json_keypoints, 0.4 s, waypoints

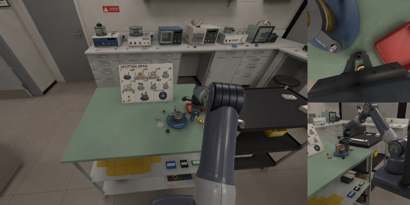R 613 -88 17, 0 0 -100, 98 -20 0, 24. Base. Head 3 40. Camera 26 157 649, 76 3 -65, 4 -100 0
{"arm": {"points": [613.4, -88.1, 137.2, 591.9, -83.9, 17.2, 634.6, -92.5, 17.2]}, "base": [0.0, 0.0, 0.000], "head": [0.044, 0.704]}

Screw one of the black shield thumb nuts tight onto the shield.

{"arm": {"points": [613.5, -87.9, 192.4, 596.4, -84.6, 72.5, 630.4, -91.4, 72.4]}}
